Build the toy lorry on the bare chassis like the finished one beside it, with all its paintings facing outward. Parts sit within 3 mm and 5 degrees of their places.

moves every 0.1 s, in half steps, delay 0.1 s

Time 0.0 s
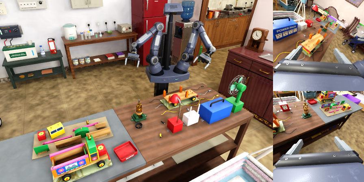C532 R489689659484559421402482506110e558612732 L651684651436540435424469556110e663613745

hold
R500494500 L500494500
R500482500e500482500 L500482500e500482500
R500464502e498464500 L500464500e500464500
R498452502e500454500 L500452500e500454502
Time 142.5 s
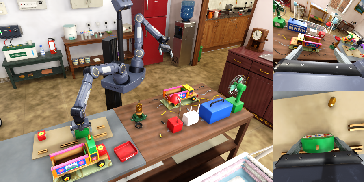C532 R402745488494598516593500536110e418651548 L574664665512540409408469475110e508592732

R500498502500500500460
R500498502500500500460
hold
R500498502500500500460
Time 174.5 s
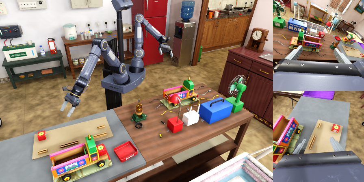C532 R374700485450573454432500573080e432611568 L574664665511540409408469475110e508592732

R382584490498530502500
R378592494498530502500
R390588500498530500500
R400586505498528500500
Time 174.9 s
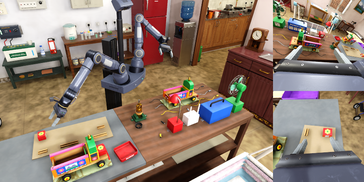C532 R352716484442573464447499585080e424625559 L574664665511540409408469475110e508592732

R420576507498522502500
R440562506500512502500
R458548505500506500500
R472532505
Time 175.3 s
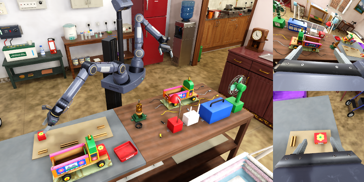C532 R335732485437572472459499591080e413646553 L574664665511540409408469475110e508592732

R484518505
hold
hold
hold
hold
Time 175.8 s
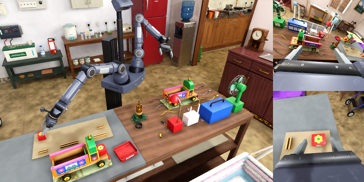C532 R333734485437572472459500591080e411649553 L574664665512540409408469475110e508592732

R502500502
R504498502
R504498502
hold
hold
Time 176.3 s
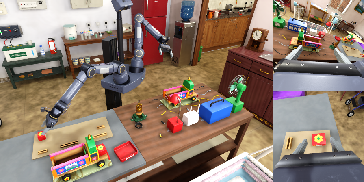C532 R333735486437572472459500591080e412649553 L574664665512540409408469475110e508592732

R496512498498502500500
R490526494
R482542493
R478546493
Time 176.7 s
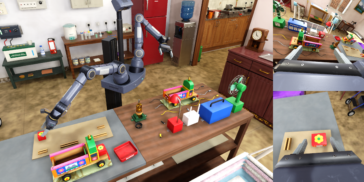C532 R331740484437572472459500591080e410655552 L574664665511540409408469475110e508592732

R482540497
R490524498
R498508500
hold
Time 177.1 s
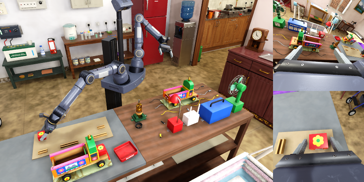C532 R328746483437572472460500591080e408663552 L574664665511540409408469475110e508592732

hold
R500498500500502502460
R500498500500502502460
R502498500500500500460
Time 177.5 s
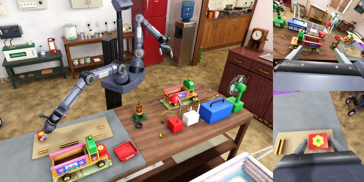C532 R328746483436572472460500592080e408664552 L574664665512540409408469475110e508592732

hold
hold
R500498502500500500460
R500498502500500500490
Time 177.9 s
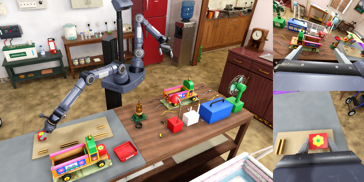C532 R328746483436572472460500592058e408663552 L574664665512540409408469475110e508592732

R500498502500500500490
R502496502500500500490
R502488502
R500474502
R500454502
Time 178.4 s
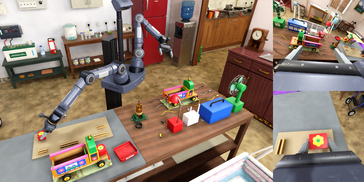C532 R328744483436572472460500592058e408662552 L574664665512540409408469475110e508592732

R500438502
R502416502
R502402502
R500392502
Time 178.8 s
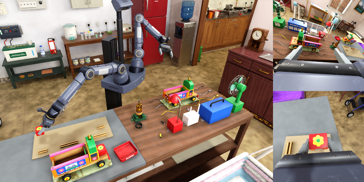C532 R329728483436572472460500592058e409650555 L574664665512540409408469475110e508592732

R500394502
R500392502
R502396502
R502402502
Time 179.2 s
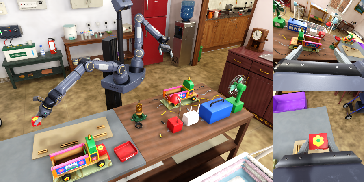C532 R329709483436572472460500592058e409641558 L574664665512540409408469475110e508592732

R500410502e512466512
R500430502
R502446500
R500468502
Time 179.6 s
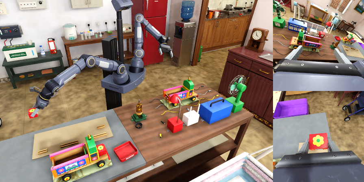C532 R329692483436572472460500592058e411633561 L574664665512540409408469475110e508592732

hold
hold
hold
hold
B502503500
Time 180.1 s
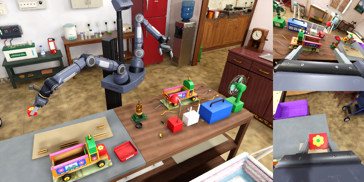C532 R329690483436572472460500592058e411632562 L574664665512540409408469475110e508592732

B505507500
R504496502 B509513500
B514519501
B518524501
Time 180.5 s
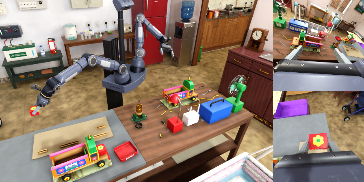C532 R332690485436572472460500592058e415632563 L578664667512540409408469475110e511592734

B521529501
B525534500
B527538500
B531543501
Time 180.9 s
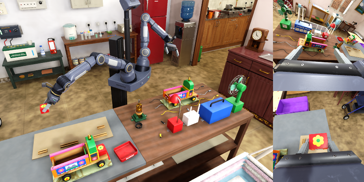C532 R347690492436572472460500592058e428632569 L593664674512540409408469475110e524592740

B534547501
B536549501
B538552501
R502498502 B539555501
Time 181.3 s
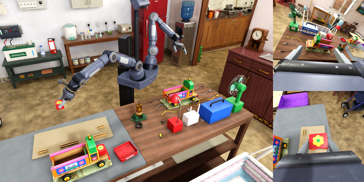C532 R370690502436572472460500591058e450632579 L615664684512540409409469474110e546592750

B542559501
B543559501
B544560502
B545562502
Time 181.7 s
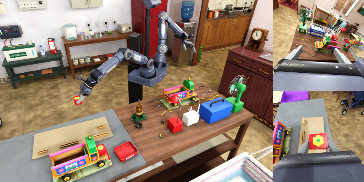C532 R402690516436572472459500591058e484632595 L646664699512540409409469474110e579592767

B545562501
B544561501
B543560501
B543559502
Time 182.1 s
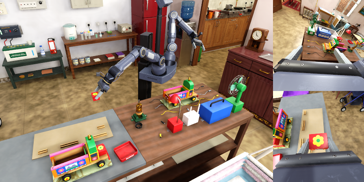C532 R431690529437572472459500591058e513632609 L674664714513540409409469474110e607592781

B541556501
B539553501
B537551501
B534547501
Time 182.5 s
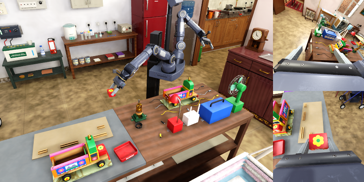C532 R455690540437572471459500591058e533632618 L697664725513540409409469473110e627592790

B531544501
B528540501
B526536501
B523531500
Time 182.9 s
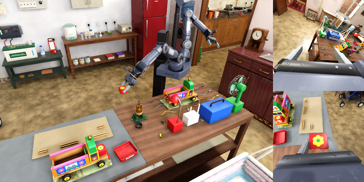C532 R475690549437572471458500591058e554632628 L717664735513540409409469473110e647592801

B519526500
B515521501
B511515501
B507510500
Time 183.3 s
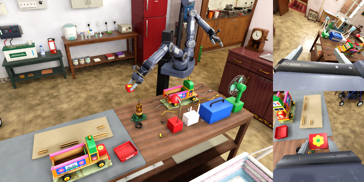C532 R487689555437572471458500591058e567632634 L729664741513540409409469473110e660592807

hold
hold
hold
hold
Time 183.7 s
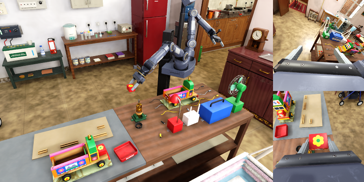C532 R488690556437572471458500591058e570632636 L730664742513540409409469473110e663592808

hold
R512476506
R524456507
R548442512
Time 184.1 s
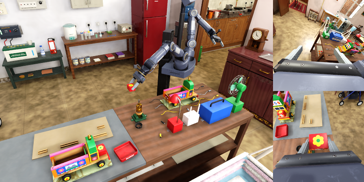C532 R490687556437572471458500591058e570631636 L730664742513540409409469473110e663592808

R569442518
R589442521
R599448525
R605454526
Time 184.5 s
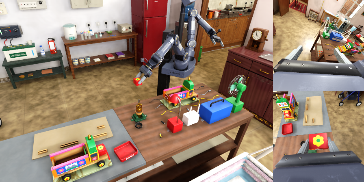C532 R505676559437572471458500591058e579618641 L730664742513540409409469473110e663592808

R603460527
R607462528
R609466530
R609470528
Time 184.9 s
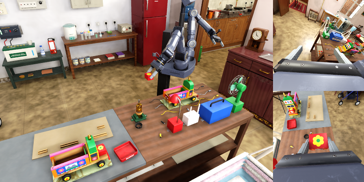C532 R527667565436571471458500591058e592605650 L730664742513540409409469473110e663592808

R609474528
R611478530
R609482530
R611484530
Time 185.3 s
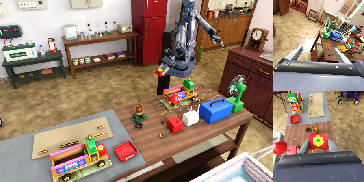C532 R553662572437572471458500591058e601596663 L730664742513540409409469473110e663592808

R611486530
R611490530
R611494532
R611498534
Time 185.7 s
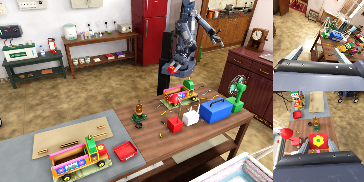C532 R574660577437572471458500591058e602594668 L730664742513540409409469473110e663592808

R609500534
R609506534
R607512534
R609520536
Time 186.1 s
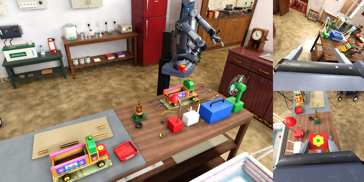C532 R597661584437572471458500591058e603593669 L730664742513540409409469473110e663592808

R603524539500502500500
R601534541
R597542541
R591552541e518528437
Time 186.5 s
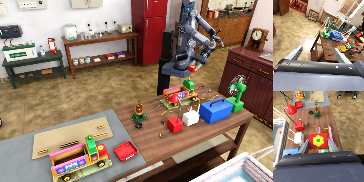C532 R619667592436571471459500591058e604596662 L730664742513540409409469473110e663592808

R581562541e522532433
R568578544
R555588542
R537596541
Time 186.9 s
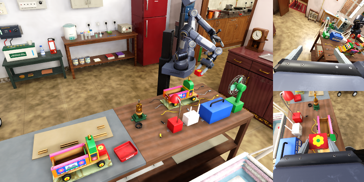C532 R635681601436571471459500591058e609602648 L731664742513540409409469473110e663592808

R519602537
R501606534
R489606530e522548449
R479600527e516550451
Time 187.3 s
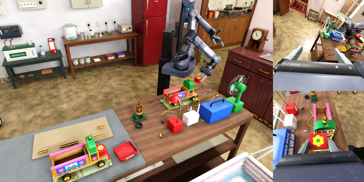C532 R639703609436571471459500591058e616610637 L731664742513540409409469473110e663592808

R475586519
R474570515
R476556513
R482538509
